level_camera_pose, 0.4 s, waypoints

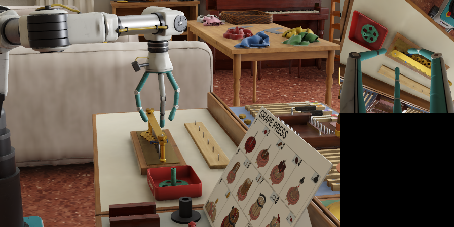R -39 453 1618, 0 100 0, -18 0 98, 73, tips 0 -43 199, 37 21 199, -36 21 199. Camera 616, 0 26 97, 100 2 0
R490613655500600500482500598073t500500500i500500500m500500500

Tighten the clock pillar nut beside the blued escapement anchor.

R481597658499600500482500598090t500492500i508504500m492504500
